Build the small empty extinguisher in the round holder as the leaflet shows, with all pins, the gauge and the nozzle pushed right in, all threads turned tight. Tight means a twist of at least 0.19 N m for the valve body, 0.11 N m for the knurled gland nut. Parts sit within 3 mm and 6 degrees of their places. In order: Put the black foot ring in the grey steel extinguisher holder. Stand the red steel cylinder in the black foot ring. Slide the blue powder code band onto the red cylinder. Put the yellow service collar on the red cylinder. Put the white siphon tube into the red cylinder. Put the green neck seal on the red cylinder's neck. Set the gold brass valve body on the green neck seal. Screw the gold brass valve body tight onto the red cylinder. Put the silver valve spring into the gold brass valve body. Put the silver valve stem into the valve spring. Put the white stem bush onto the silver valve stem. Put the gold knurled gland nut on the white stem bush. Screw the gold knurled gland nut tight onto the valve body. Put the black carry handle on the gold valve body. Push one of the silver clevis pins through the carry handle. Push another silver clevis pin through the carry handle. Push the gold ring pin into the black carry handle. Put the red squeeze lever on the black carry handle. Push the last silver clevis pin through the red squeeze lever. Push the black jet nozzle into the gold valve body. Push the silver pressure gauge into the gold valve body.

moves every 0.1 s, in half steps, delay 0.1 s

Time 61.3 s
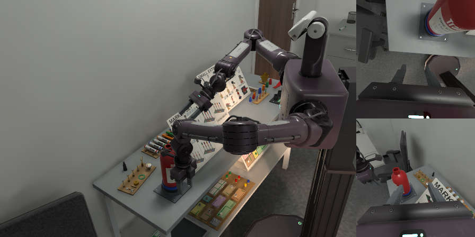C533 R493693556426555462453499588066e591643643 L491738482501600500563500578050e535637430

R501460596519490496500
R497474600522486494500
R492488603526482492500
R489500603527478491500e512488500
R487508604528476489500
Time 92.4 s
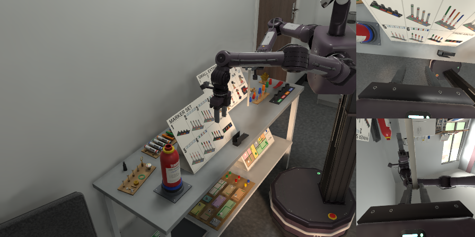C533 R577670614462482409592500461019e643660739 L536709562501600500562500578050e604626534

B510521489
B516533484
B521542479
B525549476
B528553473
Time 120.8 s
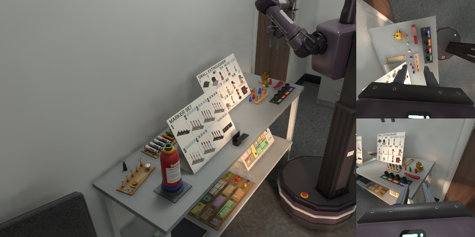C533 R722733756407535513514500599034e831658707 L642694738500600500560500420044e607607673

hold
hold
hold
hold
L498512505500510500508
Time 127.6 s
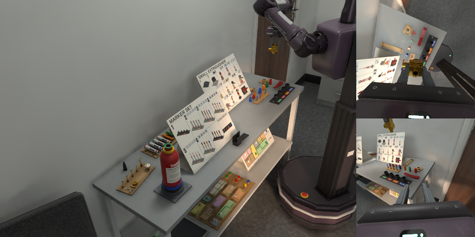C533 R723734756407535513514500599034e831658707 L642694739500600500592500461032e605610674

hold
hold
B497506502
B493516505
B488527509
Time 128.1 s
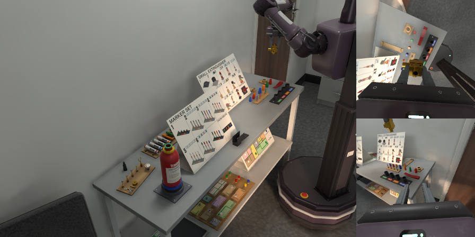C533 R721734754407534512513501599034e828658705 L640694737500600499592500462032e602610671

B483537513
B479546517
B476552519
B474555519
B473557520
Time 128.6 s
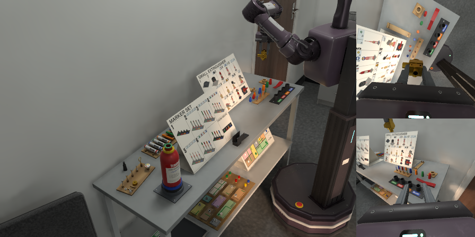C533 R694733733406535507507500600034e806658692 L614694710500600500595500468032e582610643

B474557520
B475555520
B477550518
B479544516
B483535513
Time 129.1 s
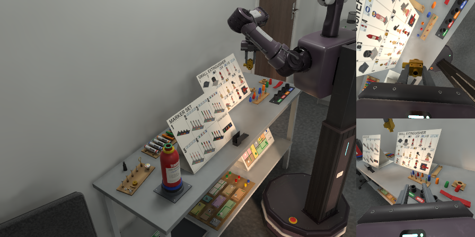C533 R666733708406535500500500600034e781658675 L589694679500600500597500474032e562610611

B488525509
B494514505
B498507502
B498509503
B495519507
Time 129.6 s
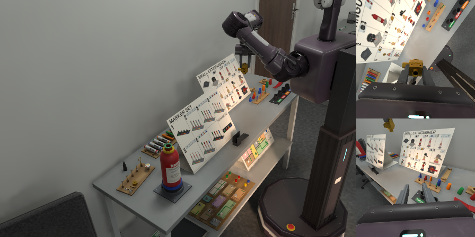C533 R659734701406534498498500600034e773658670 L582694671500600499597500476032e556610601

B492531511
B489542515
B487551519
B485557521
B484560522
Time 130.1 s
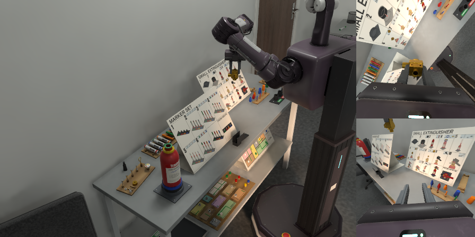C533 R635733681407535492492500600034e752658658 L560694646500600500598500483032e538610575

B483561523
B483560522
B484558521
B486553520
B488545517
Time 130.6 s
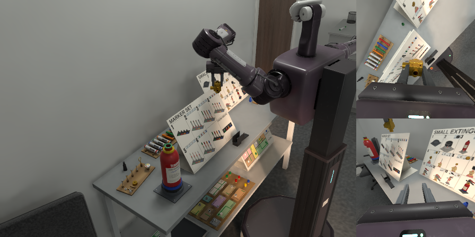C533 R605733653407535485484500599034e724658640 L533694612500600500600500491032e518610541

B491536513
B493525509
B496514505
B499507503
B500510504
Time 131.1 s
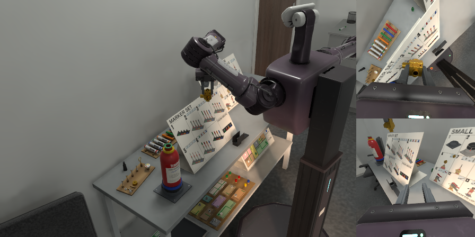C533 R594733642408535482480500598034e713658633 L524694599500600500600500494032e511610527

B498520507
B497533511
B496544515
B495552518
B494558519
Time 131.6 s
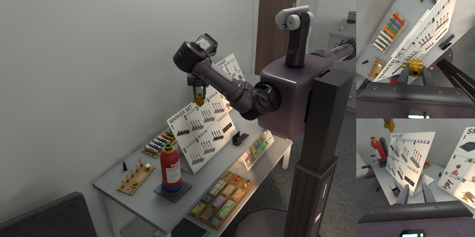C533 R579733630409534478476500597034e701658626 L511694584500600500600500498032e502610513

B494561520
B494562521
B493561521
B494558520
B495553519
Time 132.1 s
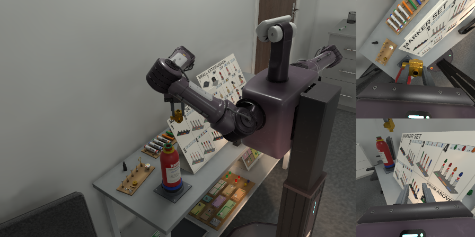C533 R547733598411535470468500595034e666658603 L483694546500600500600500506032e478610472

B496545516
B496536512
B497525508
B499513504
hold
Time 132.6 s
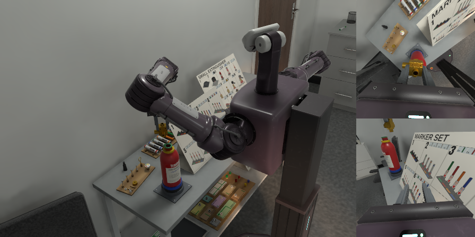C533 R532733581412535467464500593034e651658592 L470694527500600500599500511032e469610454

hold
hold
hold
hold
R491490484500500500540 L498496492500494500500
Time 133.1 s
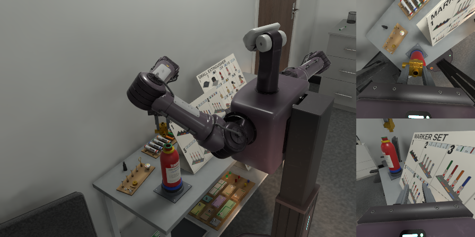C533 R533733582412534466464500593034e652658592 L471694528500600500599500511032e469610454

R484482475500500500540 L500492496500488500500e508490502
R470472459500500500540 L502490495500480500500e512484498
R458464441500500500540 L505488488500470500500e507490492
R447460427502500499540 L505490481500466500500e499500487
R441462421503500501540 L507496475500464500500e495506482
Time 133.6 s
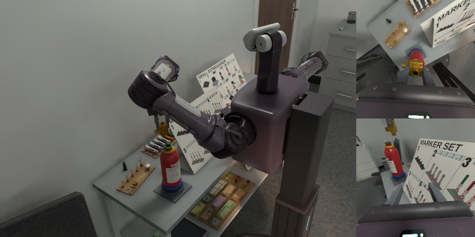C533 R525727572412535466464500593075e650658593 L471692527500600500596500529032e471608453

R439470420501500502527 L508502470500462500500e493508479
R440480419 L512504468500464500500e492510474
R439488417 L513504470502464499500e491512475
R439496417 L512506473500464500500e491512480
R439504417 L510506476500466500500e494510485
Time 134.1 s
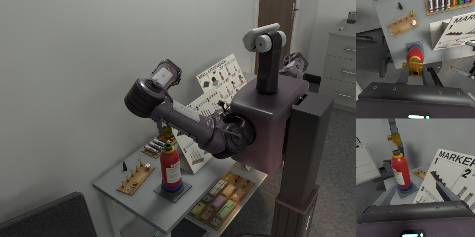C533 R507721547412534466464500593110e625665608 L474694519500600500578500563032e469611445

R439514417 L506506483500468500500e493510488
R440522419 L505504488500476500500e496506493
R442530422 L502504492500484500500e496504498
R446534432 L502500495500492500500
R447532443 L503498498500496500500
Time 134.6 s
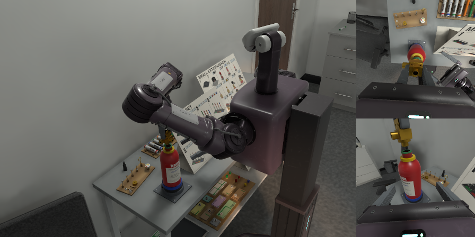C533 R491728525412534466464500593110e593680609 L475695516500600500563500577032e468613442

R451528459
R452524472
R454522480500498500500 L502498499
R456518483
R464512486
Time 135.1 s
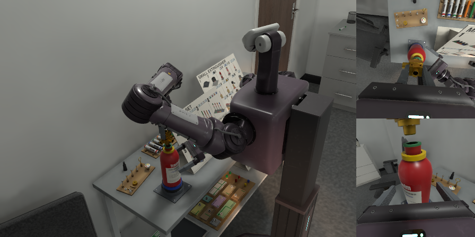C533 R477735517412534466464500593110e577688603 L475695516500600500563500578032e468613442

R474510490
R485506494
R495502496
hold
hold
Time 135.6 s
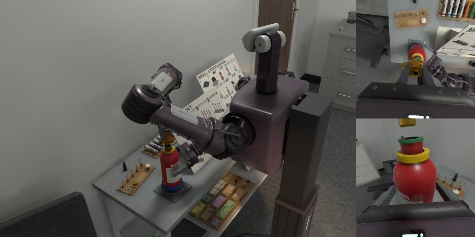C533 R473737515413534466464500593110e573689600 L475695516500600500563500578032e468613442

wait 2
R504498502 L504496500
R506498503 L505496502
R505500502 L505498502
hold
L503498501
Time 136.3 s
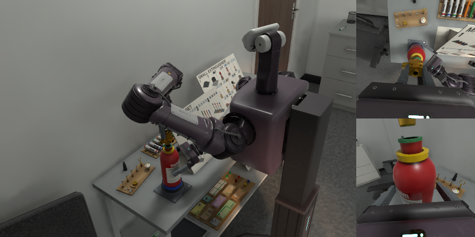C533 R473737516413534466464500593110e574689601 L475695516500600500563500578032e468613443

hold
R502498499500500500467
L504498500500498500500
R503498501 L504502500
L503506501501496502500
R501498502 L504506502501496502500
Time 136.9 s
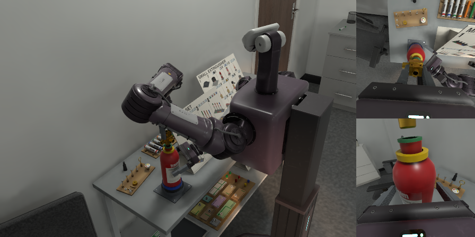C533 R473737516413534466463500593097e574689601 L475697517500600500561500579032e467613443

L505504502501496502500
L504502500
hold
L502498499
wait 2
L502498499
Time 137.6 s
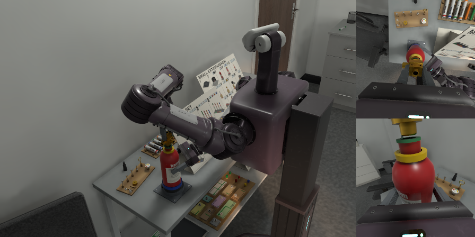C533 R473737516413534466463500593083e574689601 L475698517499600501560500580032e467614444

hold
L502500499
L502502499
L503504498
L503506498
L503508498499500498500
L503510498
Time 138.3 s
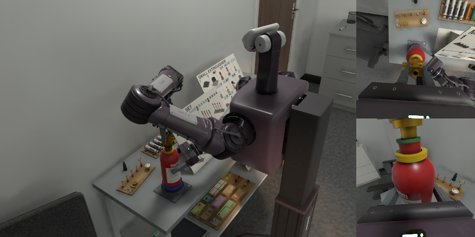C533 R473737516413534466464500593083e574689601 L475699517499600501560500580032e467614444

L500506500
L502502499
hold
hold
hold
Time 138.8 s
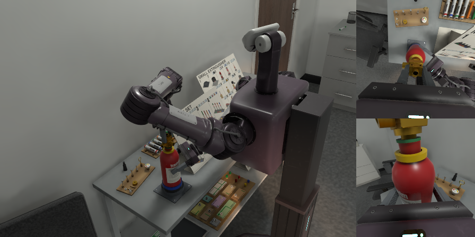C533 R473737516413534466463500593083e574689601 L476700517500600500560500580032e466615444

L502500499501522502500
L502500499501550502500e505492502
L502500499501578502500
L502500499501598502500e508488502
L502500499501606502500
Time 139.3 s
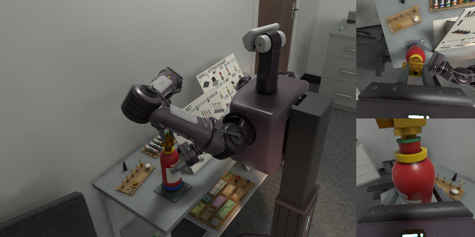C533 R473737516413534466464500593083e574689601 L475700517500600500589500546032e468613444

L502500499501608502500e510488501
L500500500500608500500
L501500502502608499500e511486503
L503500501502608499500
L504500500503608501500
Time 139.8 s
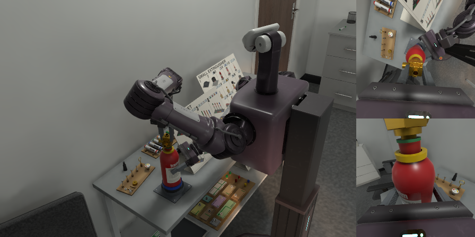C533 R473737516413535466464500593083e574689601 L475700517501600500585500448032e471609444

L503500501502610499500e499502503
L503500501500610500500
L503500501500608500500
L502500499502608499500e498500504
L502500499502608499500
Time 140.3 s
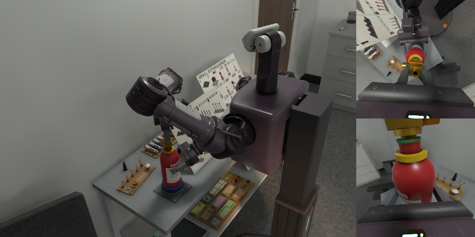C533 R473737516413534466464500593083e574689601 L475701517500600500499500400032e471608445

L502500499500608500500
L504500500500608500500e496506505
L504500500500608500500
L502498499500610500500
L502498499500610500500e498504504
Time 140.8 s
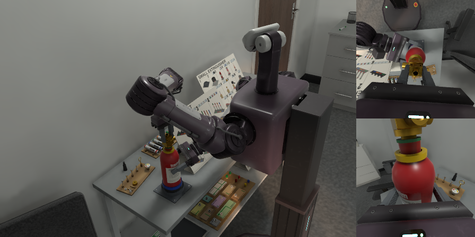C533 R473737516413534466464500593083e574689601 L475701517500600500414500450032e472607445

L503498498500608500500
L502498499500608500500
L502498499500608500500e497502506
L503498498500608500500
L503498498500608500500
